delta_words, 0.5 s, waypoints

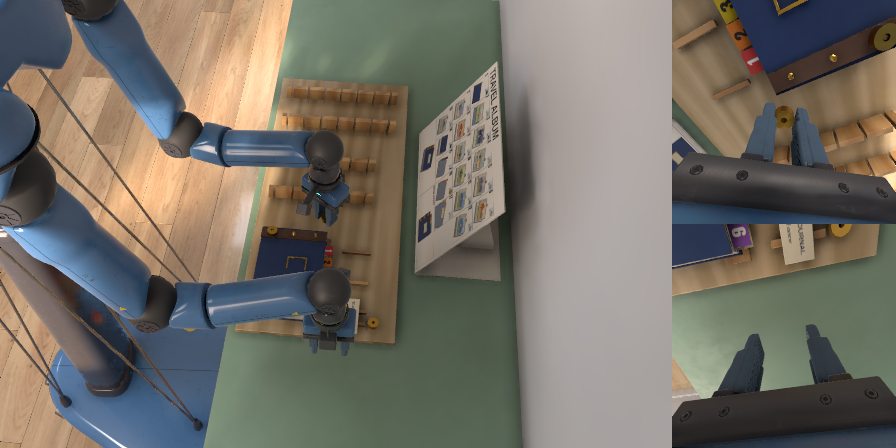R -9 1299 604, 0 100 0, 100 0 -9, 48. L -18 1298 916, 0 100 0, -77 0 64, 22. Base. Camera 1399, 0 82 57, 100 0 0

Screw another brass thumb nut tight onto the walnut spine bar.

R right 0 tipaway 0 L left 55 near 12 ccw 53 close 22 B500500500
